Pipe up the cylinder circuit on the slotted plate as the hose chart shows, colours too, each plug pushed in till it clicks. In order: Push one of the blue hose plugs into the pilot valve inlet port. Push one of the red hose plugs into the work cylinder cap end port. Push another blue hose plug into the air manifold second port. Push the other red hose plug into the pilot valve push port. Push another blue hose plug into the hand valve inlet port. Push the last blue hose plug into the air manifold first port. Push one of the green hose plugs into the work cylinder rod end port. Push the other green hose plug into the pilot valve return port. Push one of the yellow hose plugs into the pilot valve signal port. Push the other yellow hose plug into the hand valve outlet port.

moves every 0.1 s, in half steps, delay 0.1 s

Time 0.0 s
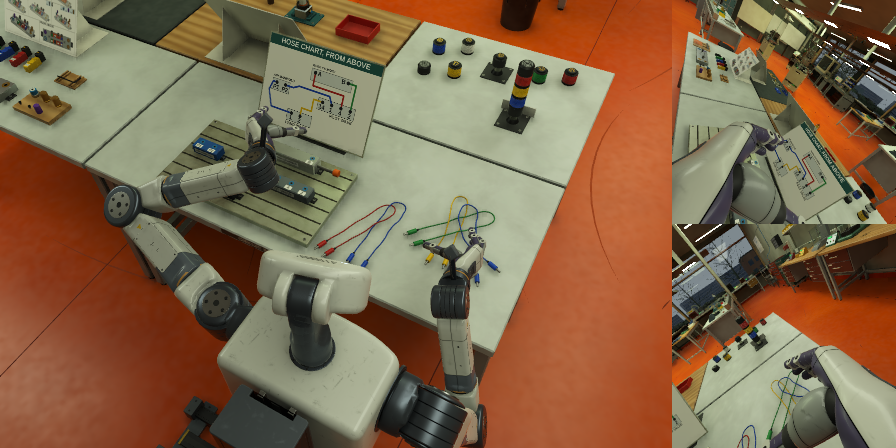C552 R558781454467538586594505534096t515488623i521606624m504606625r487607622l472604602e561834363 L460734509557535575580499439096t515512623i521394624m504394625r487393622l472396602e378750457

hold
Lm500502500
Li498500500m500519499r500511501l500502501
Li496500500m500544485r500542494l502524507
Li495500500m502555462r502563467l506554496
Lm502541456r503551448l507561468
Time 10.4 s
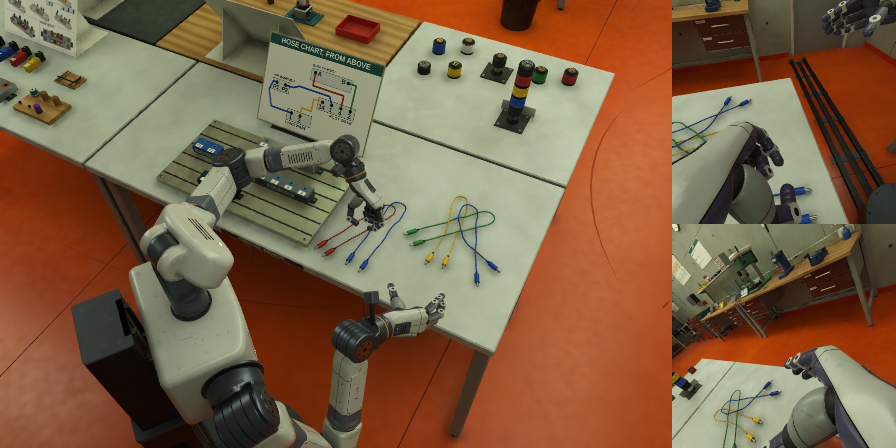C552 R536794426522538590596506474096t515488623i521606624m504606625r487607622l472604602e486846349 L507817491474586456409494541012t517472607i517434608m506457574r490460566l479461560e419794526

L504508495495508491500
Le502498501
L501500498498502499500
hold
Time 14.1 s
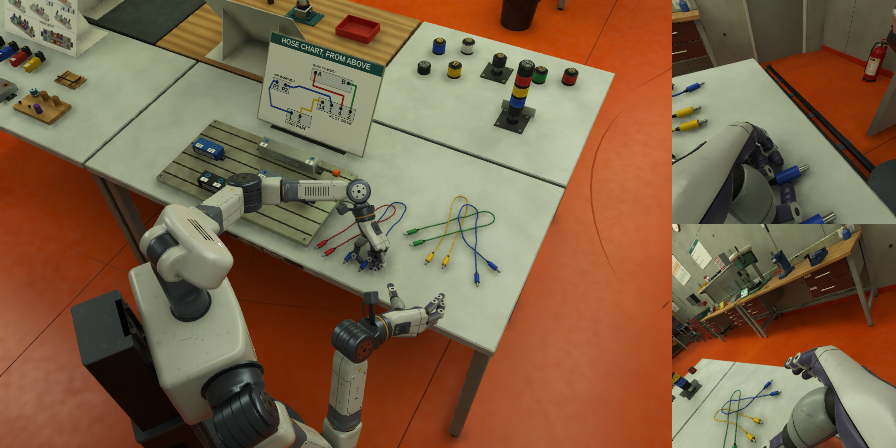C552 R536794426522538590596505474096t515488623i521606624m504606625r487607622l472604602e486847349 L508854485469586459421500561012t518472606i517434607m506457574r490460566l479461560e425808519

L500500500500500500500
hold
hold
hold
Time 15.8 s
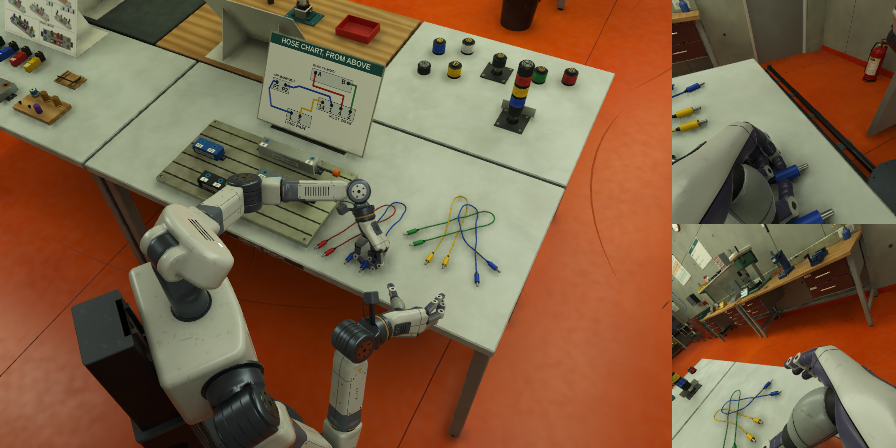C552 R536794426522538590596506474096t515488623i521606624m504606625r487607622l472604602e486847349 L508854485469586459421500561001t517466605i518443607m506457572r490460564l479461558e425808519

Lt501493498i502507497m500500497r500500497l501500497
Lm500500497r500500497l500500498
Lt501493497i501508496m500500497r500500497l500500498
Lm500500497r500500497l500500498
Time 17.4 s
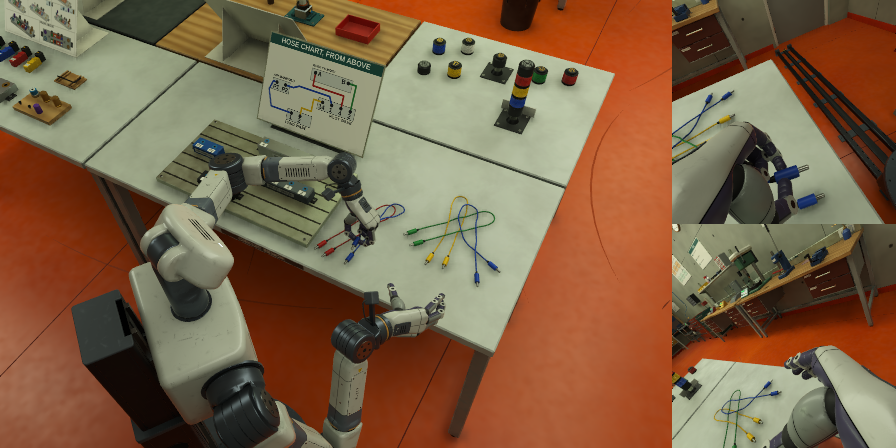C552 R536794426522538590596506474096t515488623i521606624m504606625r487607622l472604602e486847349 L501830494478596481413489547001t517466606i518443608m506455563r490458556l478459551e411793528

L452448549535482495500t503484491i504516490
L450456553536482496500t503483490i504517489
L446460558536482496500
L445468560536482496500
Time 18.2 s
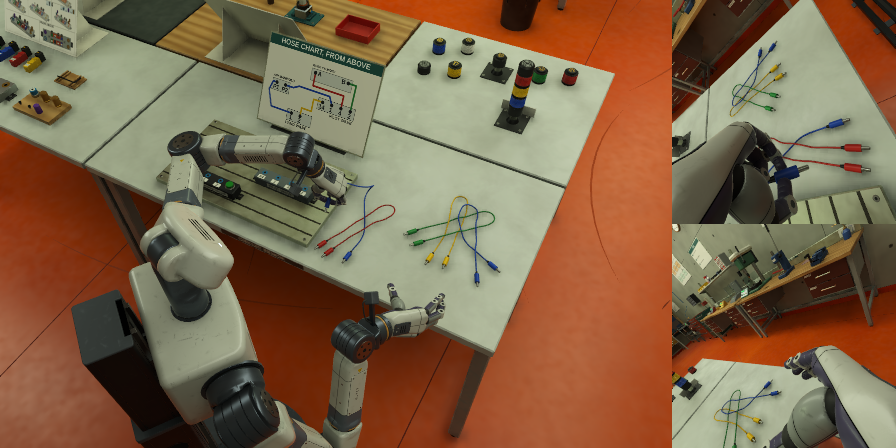C552 R536794426522538590596506474096t515488623i521606624m504606625r487607622l472604602e486847349 L481815518484595525403479516001t517465606i518443608m506455563r490457556l478459551e386778530

L442492563537482494500
L439494564536482496500t502485492i503516490
L439496564536482496500t502489494i502512493m500499499l500499499
L441500564536482496500t502493497i502508496r500499499
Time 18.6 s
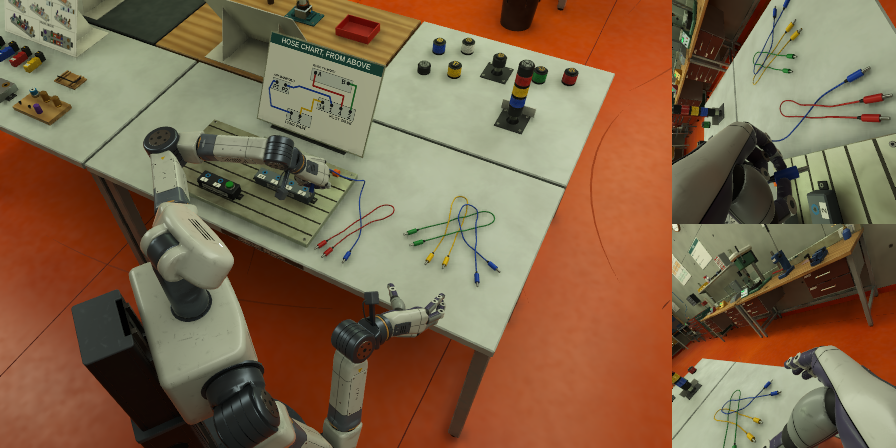C552 R536794426522538590596506474096t515488623i521606624m504606625r487607622l472604602e486847349 L469813531483587546402481499001t516465606i519443608m506455563r490457556l478458551e372771527

L442504563537482494500
L442508563537482494500t503492496
L442510563537482494500m500500501
L442514563536482496500e463478478
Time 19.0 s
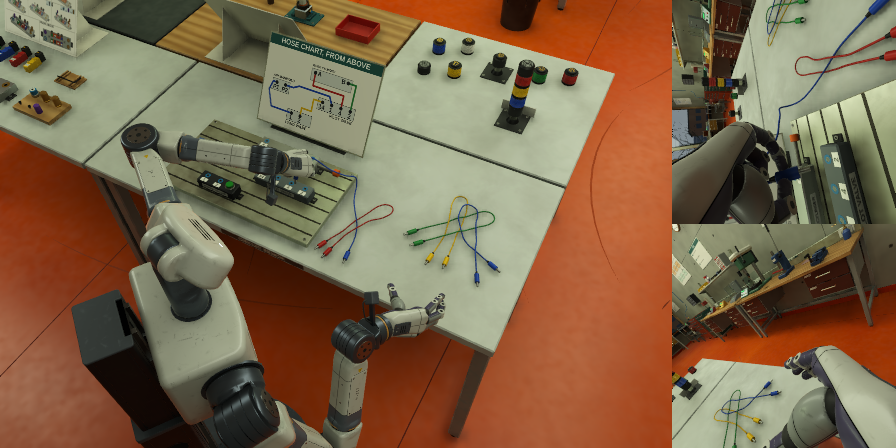C552 R536794426522538590596506474096t515488623i521606624m504606625r487607622l472604602e486847349 L457813545479574564402488482002t517466606i520443608m506454562r490456555l478458550e361763522

L445520560536482496500
L449526557535484495500
L453534550529486497500t502490494i501510494r500500501
L462546540520490498500t502491495i501509495
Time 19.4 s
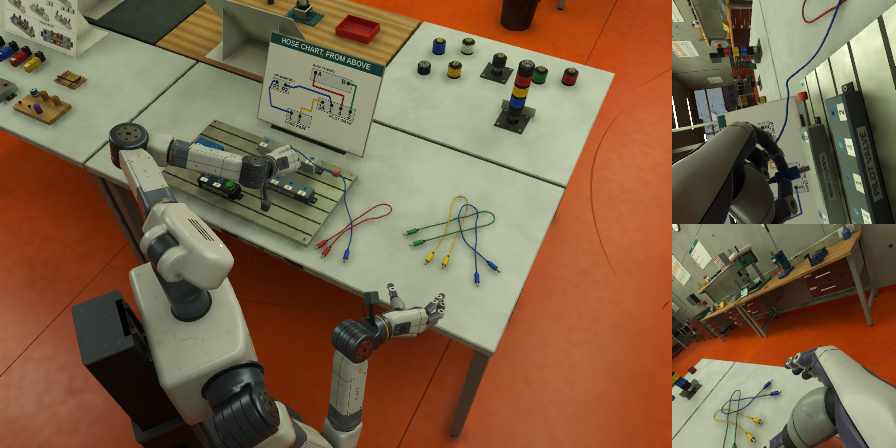C552 R536794426522538590596506474096t515488623i521606624m504606625r487607622l472604602e487847349 L446817557473558577405497469002t517466606i520443608m506454563r490456555l478458550e357761519

L472556532513494499500t501492496i500508496
L481556520
L492544510
L497524501
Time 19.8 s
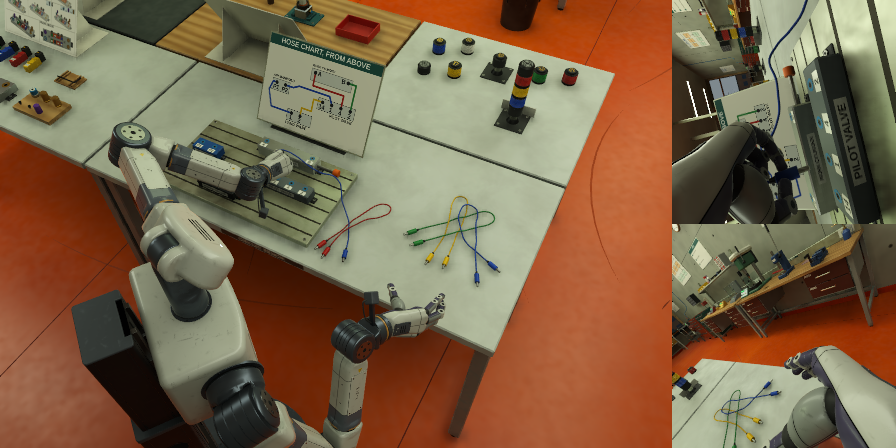C552 R536794426522538590596506474096t515488623i521606624m504606625r487607622l472604602e487847349 L440827563470552580406500465002t517466606i519443608m506454563r490456556l478457550e359762520

L500510500
hold
L500500500
hold
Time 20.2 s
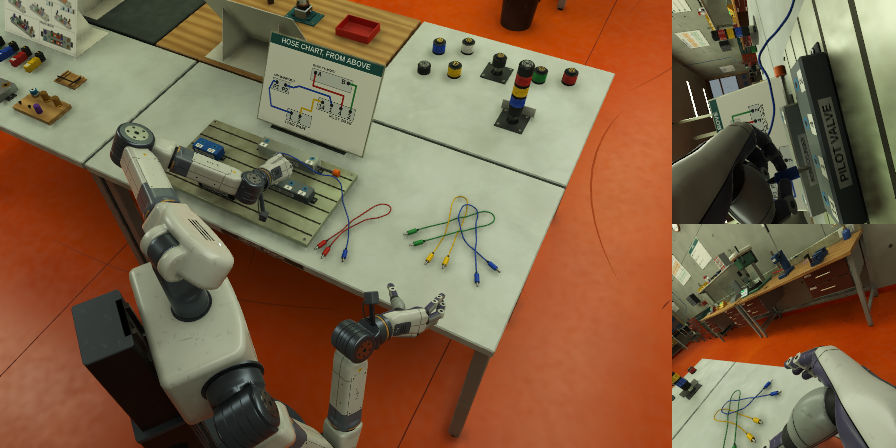C552 R536794426522538590596506474096t515488623i521606624m504606625r487607622l472604602e487847349 L440829563470551580406500465002t517466606i518443608m506454563r490456556l478457550e359762520

hold
hold
hold
hold
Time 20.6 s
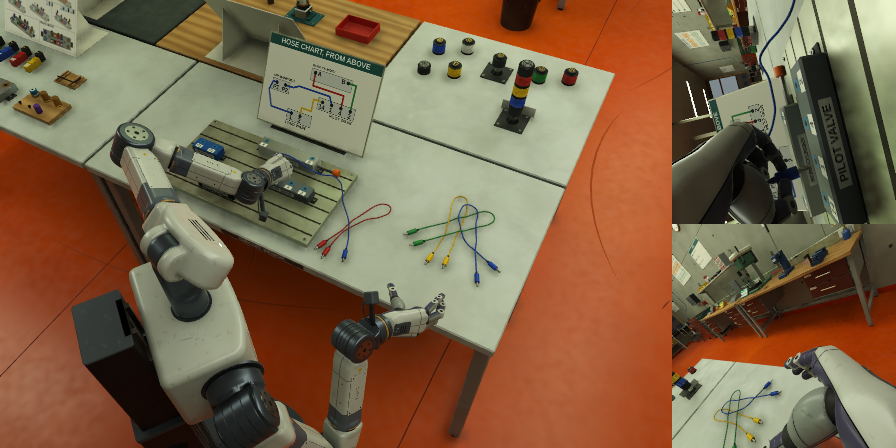C552 R536794426522538590596506474096t515488623i521606624m504606625r487607622l472604602e487847349 L440829563470552580406500465002t517466606i518443608m506454563r490456556l478457550e359762520

L504502502504500500500
L506506502511500500500
L506510502513500501500
L506510502513500501500
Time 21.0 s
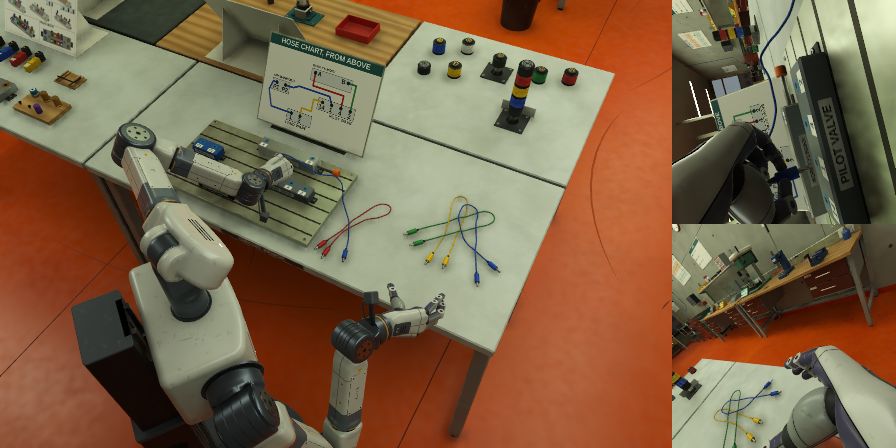C552 R536794426522538590596506474096t515488623i521606624m504606625r487607622l472604602e487847349 L441829563470548583406501466002t517466606i518443608m506454563r490456556l478457550e361764521

L504506502511500500500
L502506501510500502500
L500508500
L499510502
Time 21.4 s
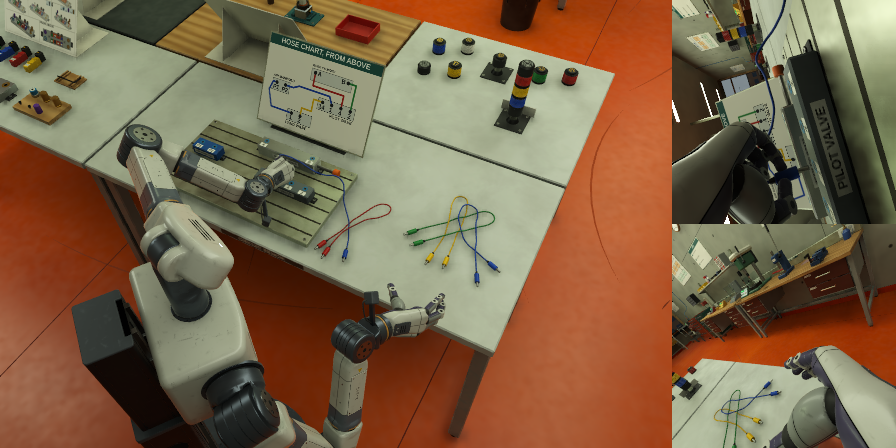C552 R536794426522538590596506474096t515488623i521606624m504606625r487607622l472604602e487847349 L442830564470542586406503466002t517466606i518443608m506454563r490456556l478457550e363767523

L499510502
L500512500
L501512498
L500512500
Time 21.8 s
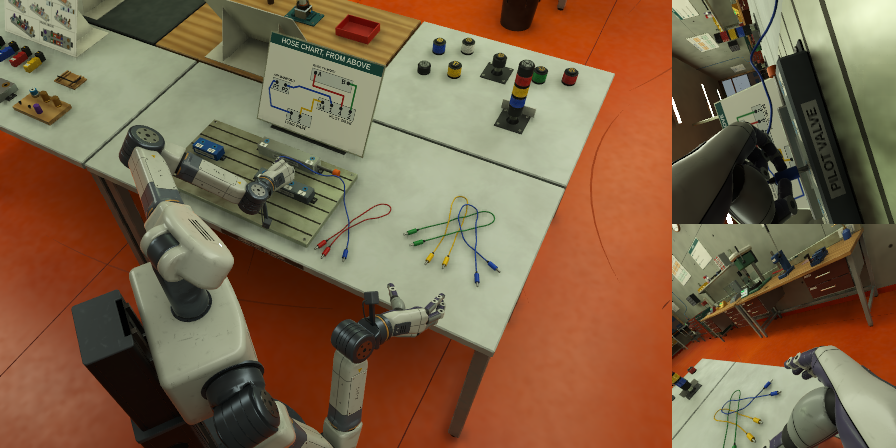C552 R536794426522538590596506474096t515488623i521606624m504606625r487607622l472604602e487847349 L442832564470541586406503466002t516466606i518443608m506454563r490456556l478457550e364767523

L500510500t502490495i502510494
Lt503489494i503512493
Lt503487493i503513492
Lt503485491i503515490
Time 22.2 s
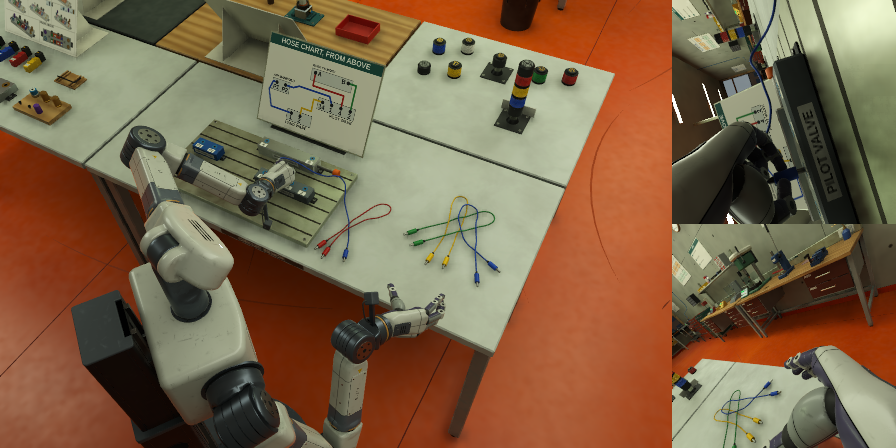C552 R536794425522538590596506474096t515488623i521606624m504606625r487607622l472604602e487847349 L442833564470541586406503466002t516466606i518443608m506454563r490456556l478457550e364768523

Lt504483490i504516489
L499506502500500500500t505476484i506523482l501501501
L497508503t505474481i506525479
L496510505501500498500t506472480i507526478
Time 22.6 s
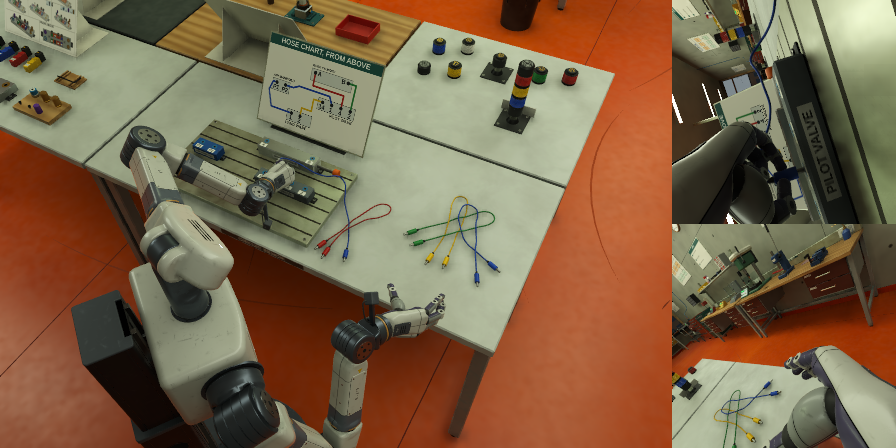C552 R536794425522538590596506474096t515488623i521606624m504606625r487607622l472604602e487847349 L442833564470541586406504466001t516465606i518443608m506454563r490456556l478458551e364768523

L496516505500500496500
L497520503500500494500
L497522503503500493500
L495528502503500493500
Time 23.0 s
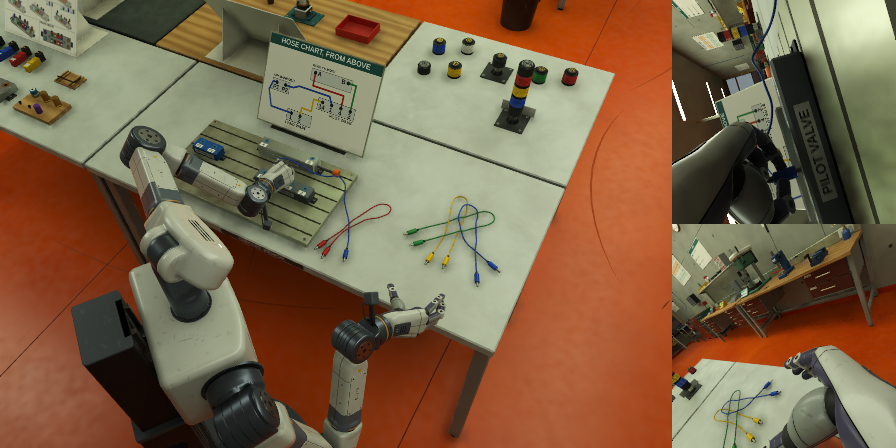C552 R536794425522538590596506474096t515488623i521606624m504606625r487607622l472604602e487847349 L441834564472541587406508466001t515464606i518443608m506454563r490456556l478458551e364768523

L495532502501500492500
L495534502
L492534503499500497500
L492534503498500499500
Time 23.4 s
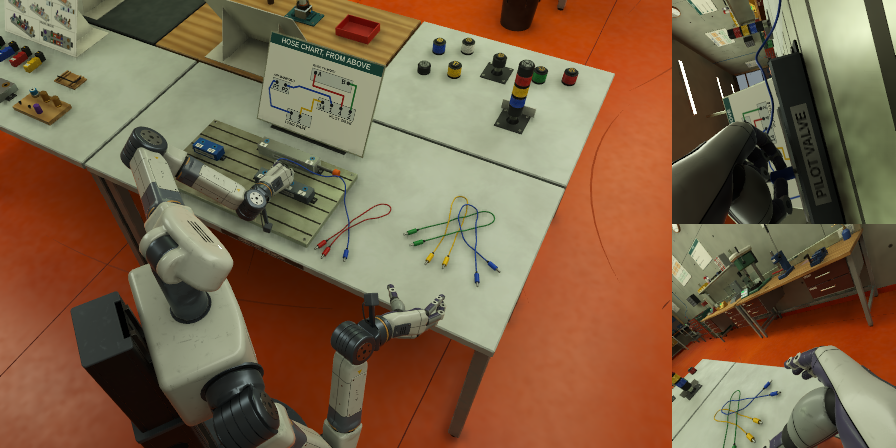C552 R536794425522538590596506474096t515488623i521606624m504606625r487607622l472604602e486847349 L441836564474540588407514466000t512463605i518442608m506454563r490456556l478458551e365769524

Lt510475482
L497520501496500505500
L504504500494500510500
L507496499493500512500
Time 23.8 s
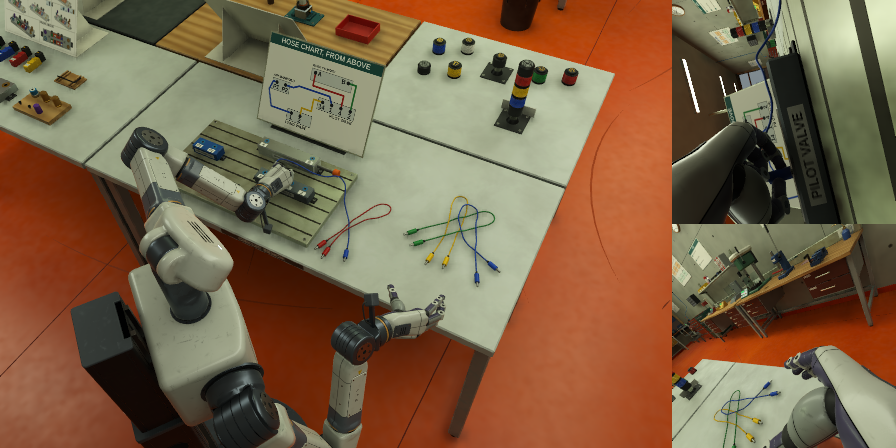C552 R536794425522538590596506474096t515488623i521606624m504606625r487607622l472604602e487847349 L441836564474541588407514466000t511463604i518442608m506454563r490456556l478458551e365769524

L507496499
hold
hold
L503500499
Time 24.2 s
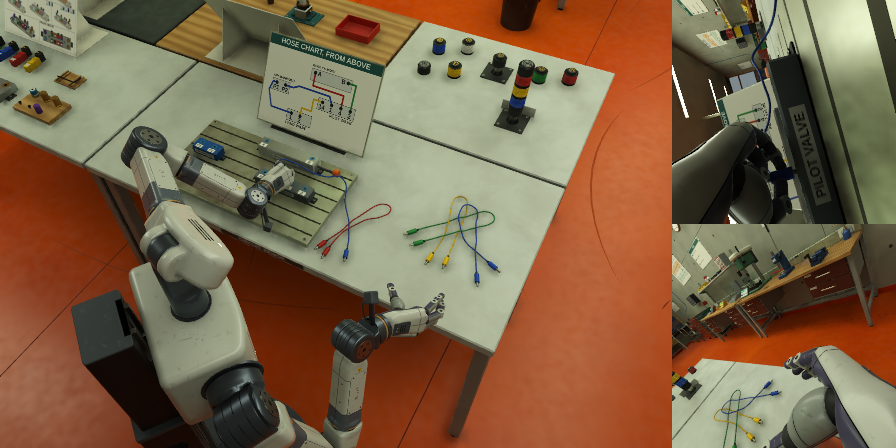C552 R536794426522538590596505474096t515488623i521606624m504606625r487607622l472604602e487847350 L441836564472541587406509466000t513463605i518442608m506454563r490456556l478458551e365769524

hold
L503502499501500498500
L500508500503500493500
L497514501505500489500
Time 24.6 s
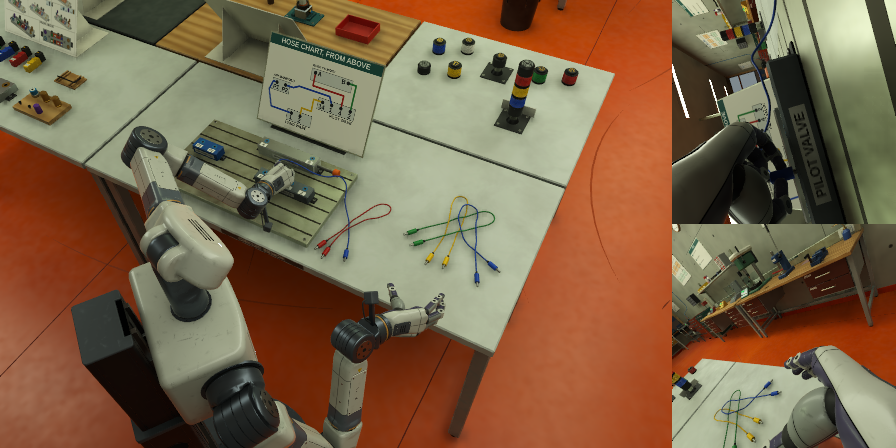C552 R536794426522538590596505474096t515488623i521606624m504606625r487607622l472604602e487847350 L441836564472541587407510466000t513463605i518442608m506454563r490456556l478458551e365769524

L497516501502500490500
hold
hold
hold
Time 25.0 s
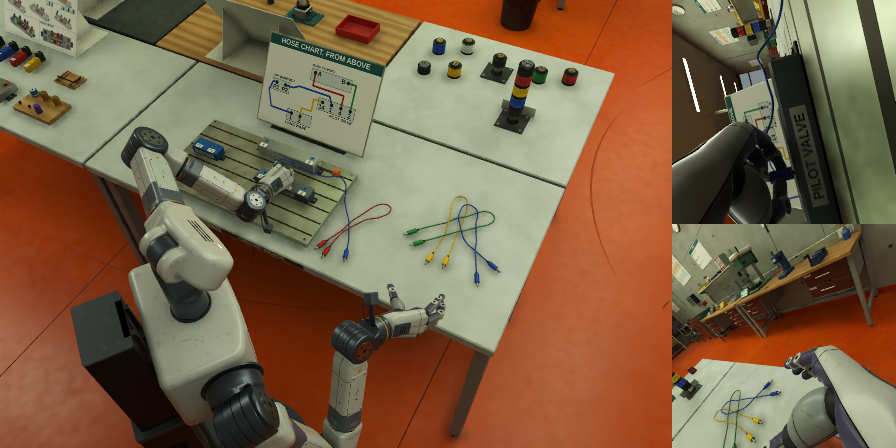C552 R536794425522538590596506474096t515488623i521606624m504606625r487607622l472604602e487847349 L441836564475540588407516466000t512463605i518442608m506454563r490456556l478458551e365769524

L501518503498500499500
L500520504500500496500
hold
hold
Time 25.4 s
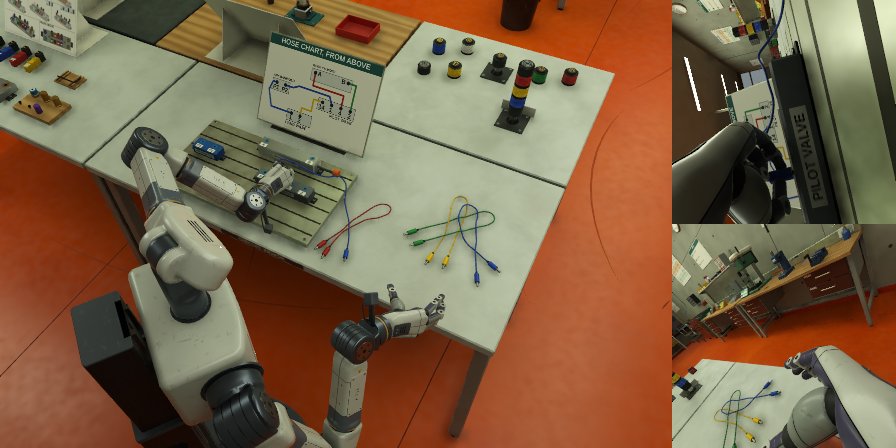C552 R536794425522538590596506474096t515488623i521606624m504606625r487607622l472604602e487847349 L441836564476540588408518466000t511463605i518442608m506454563r490456556l478458551e365769524

hold
hold
L500522506501500498500
L501526509502500496500
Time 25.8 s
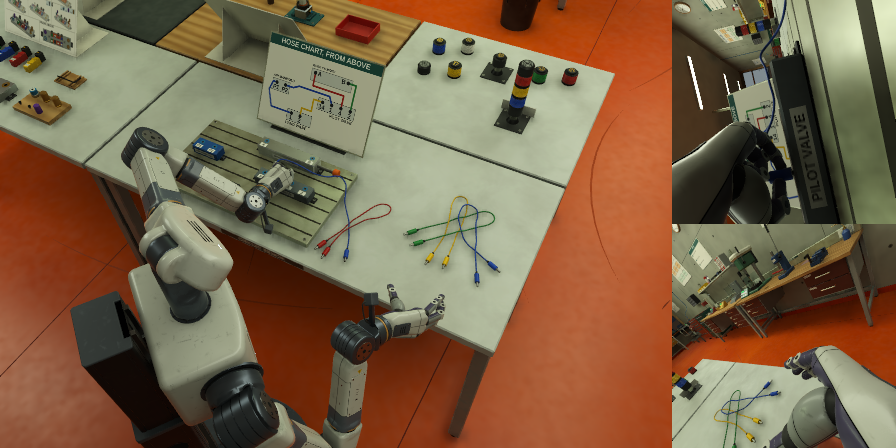C552 R536794425522538590596506474096t515488623i521606624m504606625r487607622l472604602e487847349 L441836564476540588408519466000t511463604i518442608m506454563r490456556l478458551e365770524

hold
hold
hold
hold
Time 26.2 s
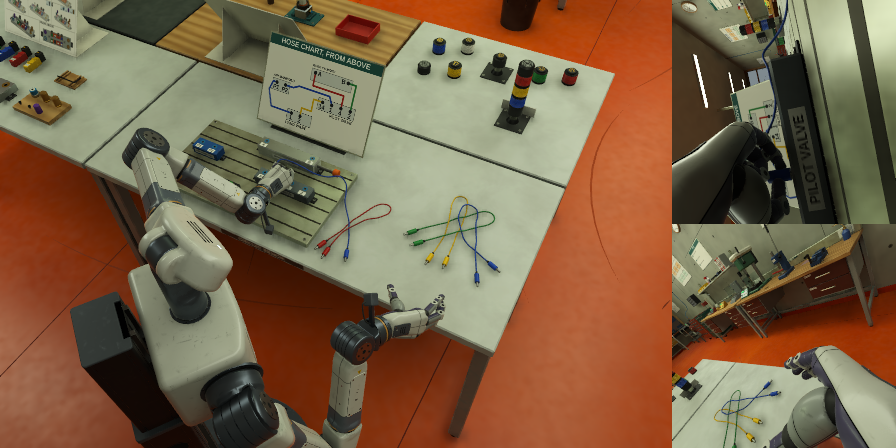C552 R536794425522538590596505474096t515488623i521606624m504606625r487607622l472604602e487847349 L441836564477539589408522467000t510463604i518442607m506454563r490456556l478458551e366770524

L498510504
L500500500
L500498500497500501500
hold
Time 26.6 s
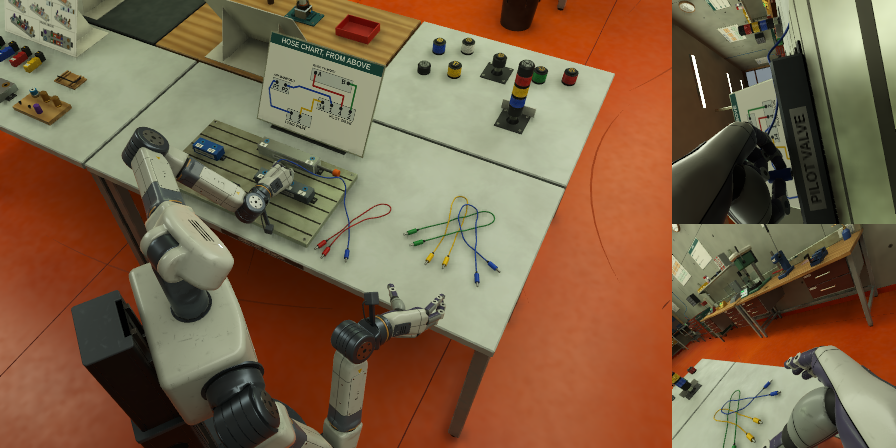C552 R536794426522538590596506474096t515488623i521606624m504606625r487607622l472604602e487847349 L441836564477540588408520466000t511463605i519442607m506454563r490456556l478458551e365769524

hold
Lt509476483i506525481
Lt508480487i505522485m500500499r499500498l500499499
Lt508484491i504519489m500500498r499499498l500499498
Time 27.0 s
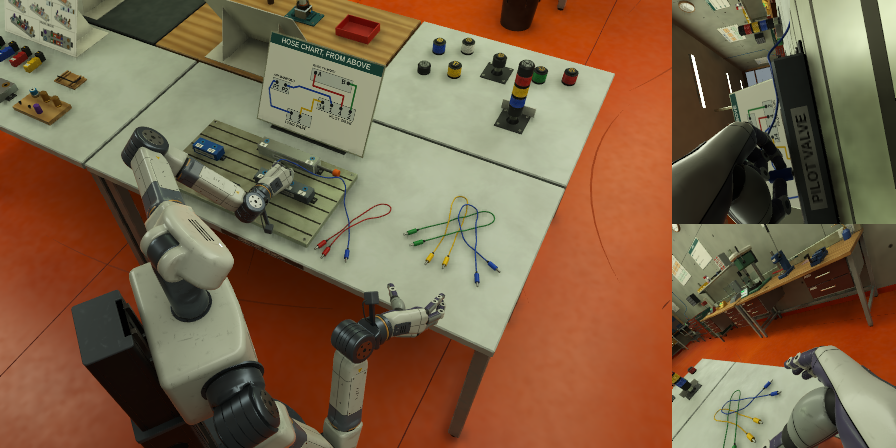C552 R536794426522538590596506474096t515488623i521606624m504606625r487607622l472604602e487847350 L441836564477540588408521467000t512463605i519443608m506454562r490457556l478458551e365769524

Lt507488494i503515492
Lt507485491i503517490l499500500
Lt506487493i503514492m500500501r500501500l500500501
Lt502495498i501505498m500500501r500501500
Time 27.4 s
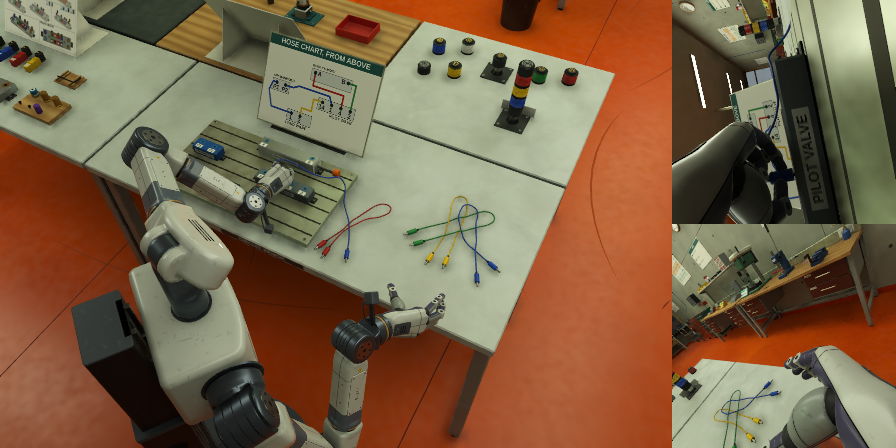C552 R536794426522538590596506474096t515488623i521606624m504606625r487607622l472604602e487847349 L441836564477540589408521467001t512464606i519443608m506454561r490457555l477458550e365769524

Lt500501500i500499500r500499500l501500500
Lt500503500i500497500r500499500
Lt500505501i499496500
Lt500504500i499497500
Lt500502500i499497500
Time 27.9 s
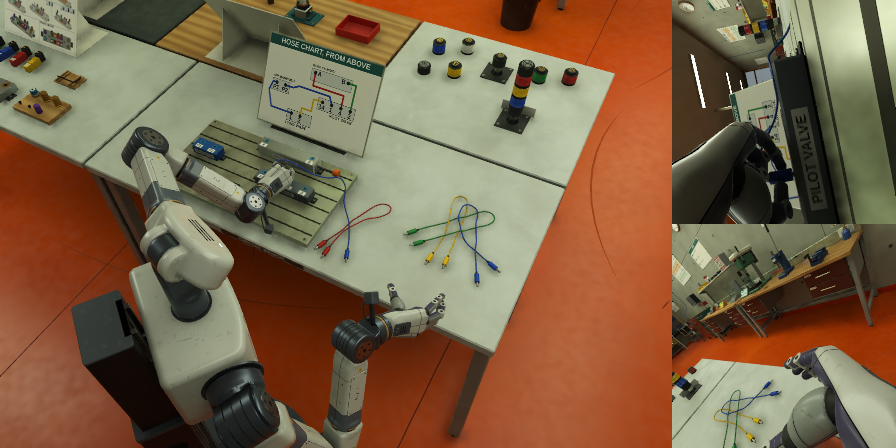C552 R536794426522538590596506474096t515488623i521606624m504606625r487607622l472604602e487847349 L441836564477541588408520466006t511468606i518439608m506454562r490456555l478457550e365769524

Lt502500500m500501504r500500503l500500502
Lt504499500m500501506r500502504l500501504
Lt505499500m500501506r500502505l501503506
Lm500500506r500503507l501503506
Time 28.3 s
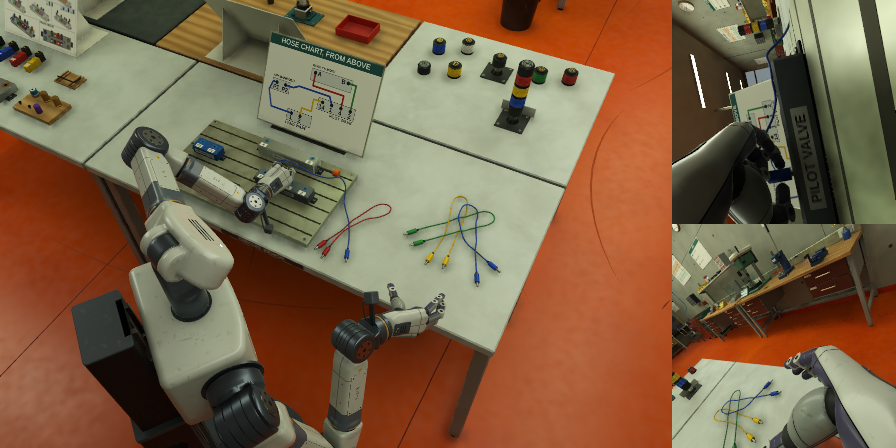C552 R536794426522538590596506474096t515488623i521606624m504606625r487607622l472604602e487847349 L441836564477541588408520466007t514469606i518437608m506456566r490457558l477458553e365769524

L502494501t502500501m500500506
L502488501m500501504r500500503l501501503
L501484503i500501499m500501504r500500502l501500502
L499482502m500500502
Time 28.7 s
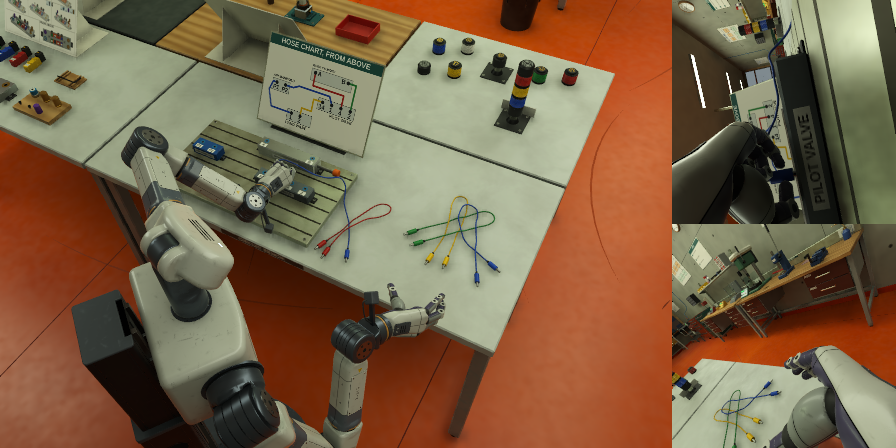C552 R536794426522538590596506474096t515488623i521606624m504606625r487607622l472604602e487847349 L442835564477540588408520466007t517469607i518437608m507456573r490459564l479461558e364768523

L499482502m500500501
L500482500
L500486500
L500490500r500500501
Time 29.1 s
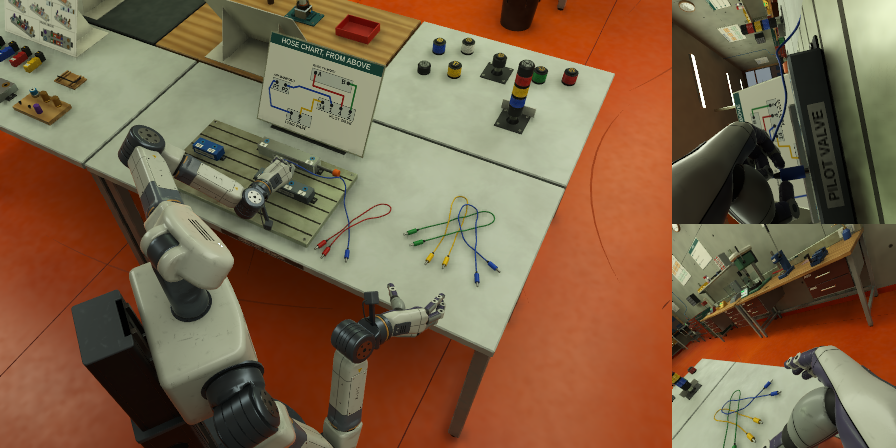C552 R536794426522538590596506474096t515488623i521606624m504606625r487607622l472604602e487847349 L441831565477541588408520467007t517469607i518437608m507457574r490459565l479461559e363766523

hold
hold
hold
Lt501495499i501505500
hold
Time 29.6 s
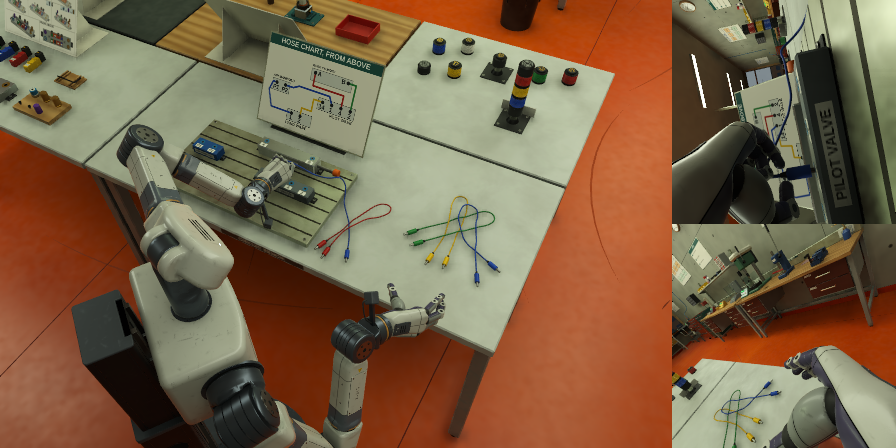C552 R536794426522538590596506474096t515488623i521606624m504606625r487607622l472604602e487847349 L441830565477541588408520466005t517468607i518438608m507457574r490459566l479461559e363766522

L500500500t500496500i500505500
Lt500503500i500505500
Lt500503500i500505500
Li500505500
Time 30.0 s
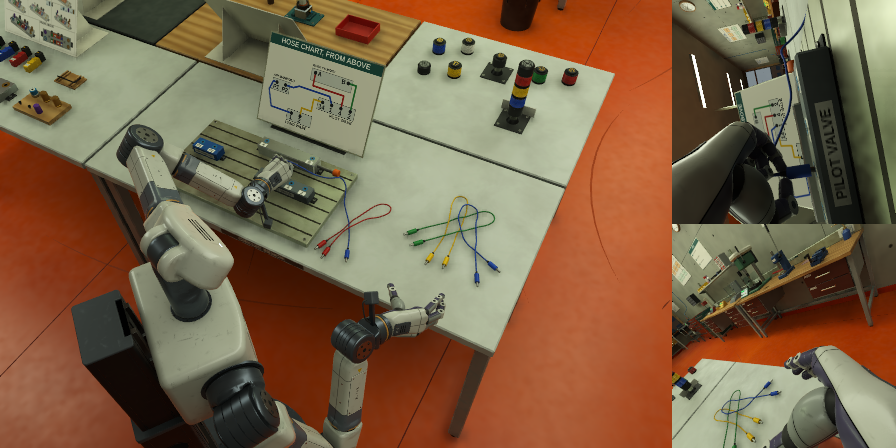C552 R536794426522538590596506474096t515488623i521606624m504606625r487607622l472604602e487847349 L441830565477541588408520466001t517467606i519445608m507457574r490459566l479461559e363766522

Li501505500
Lt501496498i501504498
Lt501487494i502510493m500500497r500500497l500500498
Lt502483492i503514490
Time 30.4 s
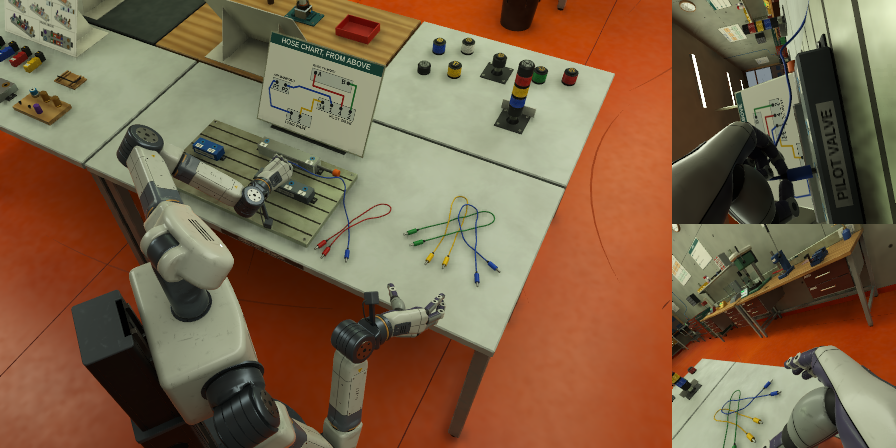C552 R536794426522538590596506474096t515488623i521606624m504606625r487607622l472604602e487847349 L441830565477540588408521466000t517466606i520448607m507457573r490459566l479461559e363766522

Lt503482490i503516489m500500497r500500497l501500497
Lt503481489i503517488m500500497r500500497
Lt504480488i504518485m500500497l501499498
Lt504478485i505521482m500500497r500500497l500500498
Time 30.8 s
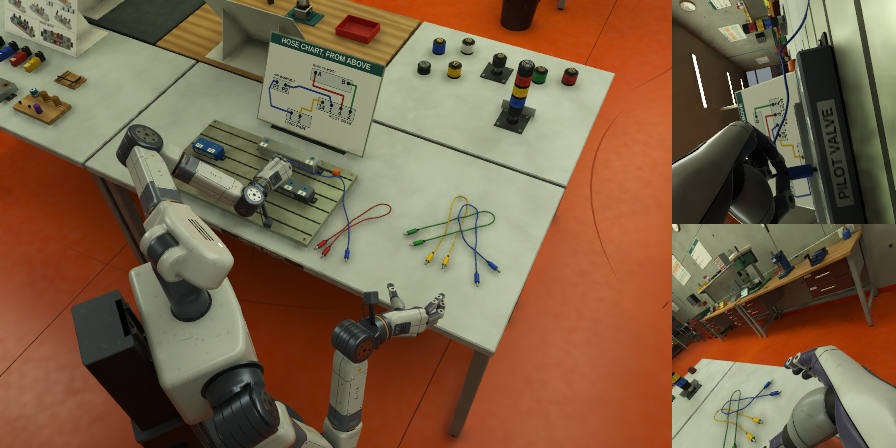C552 R536794426522538590596506474096t515488623i521606624m504606625r487607622l472604602e487847349 L441830565477540588408521466000t517460604i520451606m507457569r490459562l479461556e363766522

Lt505476482i506523479m500500497l500500498
Lt505475481i506523478m500500497r500499497l500500498
Lm500500497l500499498
L500506500m500500497r500499497l500499498
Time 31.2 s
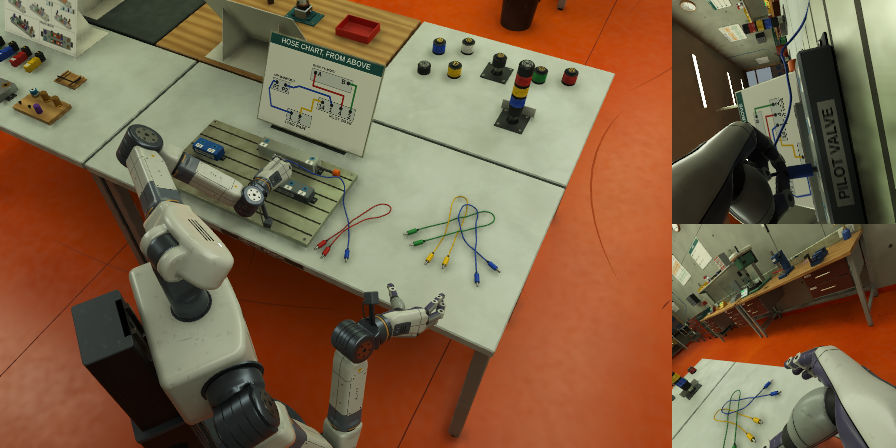C552 R536794426522538590596506474096t515488623i521606624m504606625r487607622l472604602e487847349 L441830565477540589408521466000t517459605i520451607m507456565r490459559l479460553e363766522

L499512502m500499498
L498518504r500499498l500499499
L497518503m500499499l500499499
L497518501r499499499l500499499
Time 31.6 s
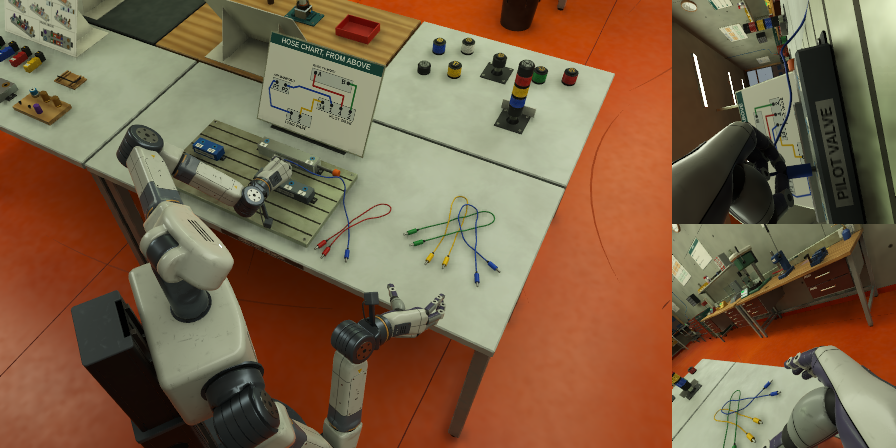C552 R536794425522538590596506474096t515488623i521606624m504606625r487607622l472604602e487847349 L441830565477540589408521466000t516459605i520451607m507455563r490458556l478459551e363766523

hold
hold
L500518500r500499500
L500522500
hold
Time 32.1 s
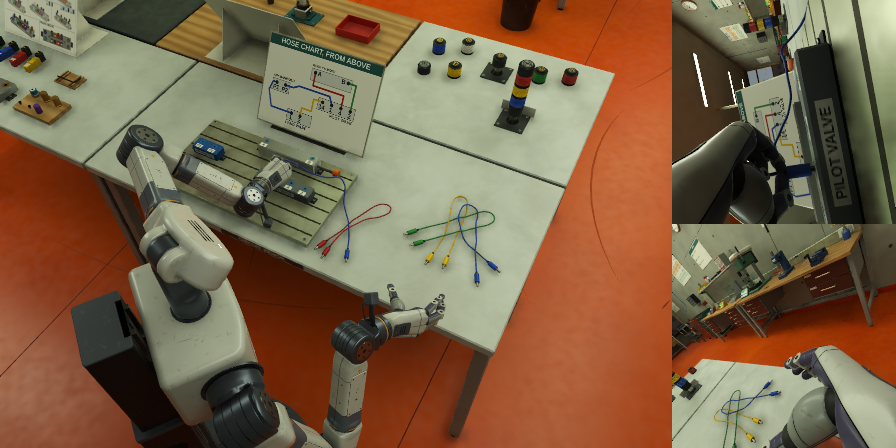C552 R536794425522538590596506474096t515488623i521606624m504606625r487607622l472604602e487847349 L441830565477540589408522466000t516459605i520451607m507455563r490457556l478458551e363766523

hold
hold
L498524499
L498520499
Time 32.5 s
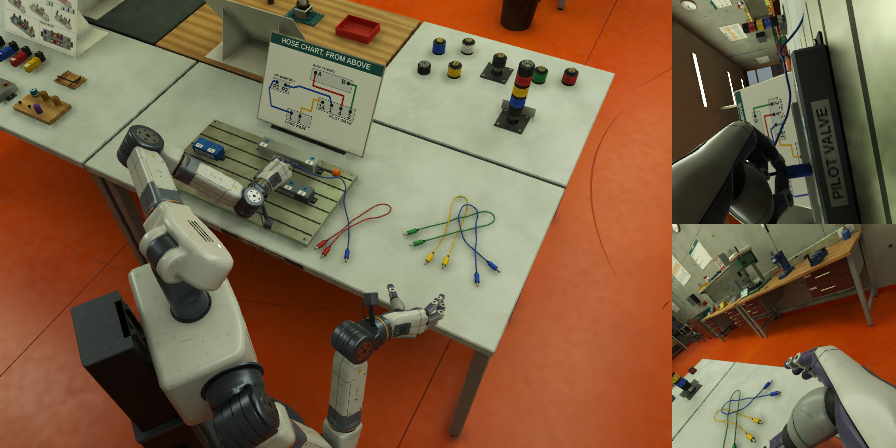C552 R536794425522538590596506474096t515488623i521606624m504606625r487607622l472604602e487847349 L441831565477540589408521466000t516459605i520451607m507455563r490457556l478458551e363767523

hold
hold
hold
L500508500
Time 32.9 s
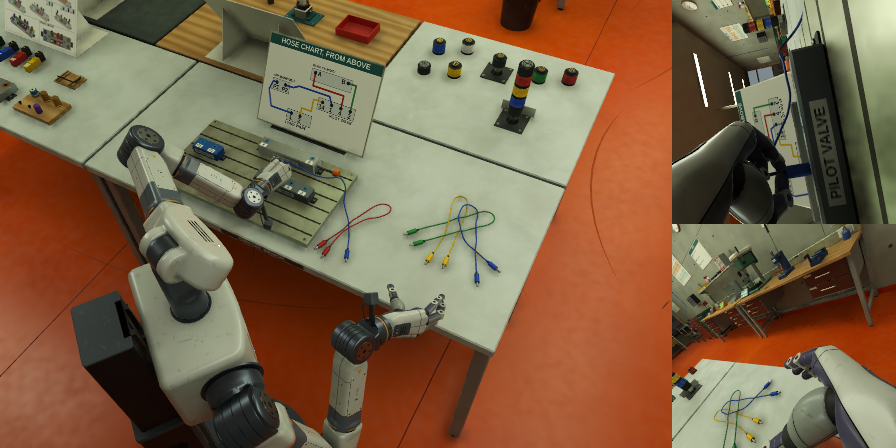C552 R536794425522538590596506474096t515488623i521606624m504606625r487607622l472604602e487847349 L441831565477540589408522466000t516458605i520451607m507455563r490457556l478458551e363767523

L500500500
L502498501
hold
hold
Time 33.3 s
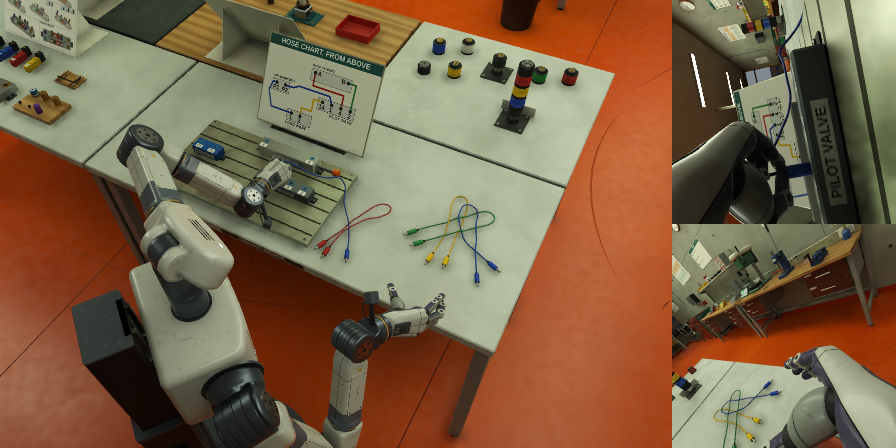C552 R536794426522538590596505474096t515488623i521606624m504606625r487607622l472604602e487847350 L441831565477541588408520466000t516459605i520451607m507455563r490457556l478458551e363766522

hold
Li506524477
Lt506477483i506522481m500500501l500500501
L500498500t504487492i503511491m500501505r500500503l500500503
Lt502501499i500496499m499501510r500504506l501502506
Lt502506501i499490501m499500507r501504507l501502507
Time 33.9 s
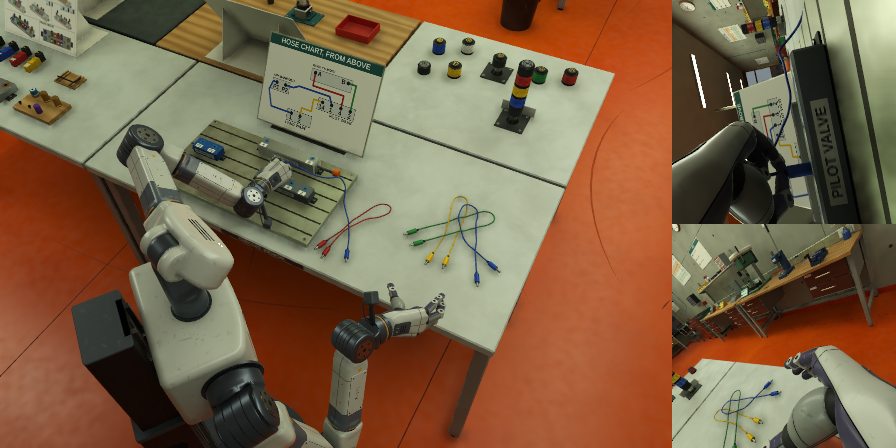C552 R536794426522538590596506474096t515488623i521606624m504606625r487607622l472604602e487847350 L441831565477541588408520466000t516459605i520451607m507457568r490458559l478459554e363766522

Lt502506502i499489501m500500503r500502506
Lt501505502i498491501m500500503l501501503
Lt500502501i498492501m500500504l500500501
Li498493501r500500502l500500501
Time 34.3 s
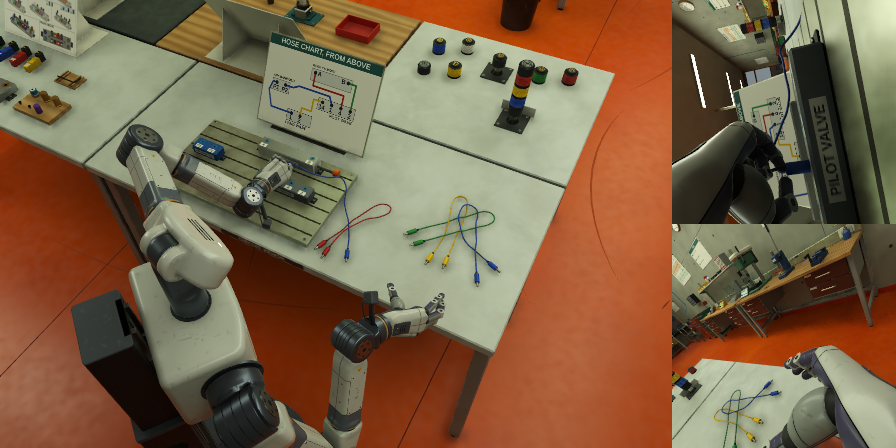C552 R536794426522538590596505474096t515488623i521606624m504606625r487607622l472604602e487847350 L441831565477540589408521467001t518465606i518440607m506456573r490460565l479461559e363766522

Li500498501m500500503
L500500500i500503500
L502492490t500499500
L507476473
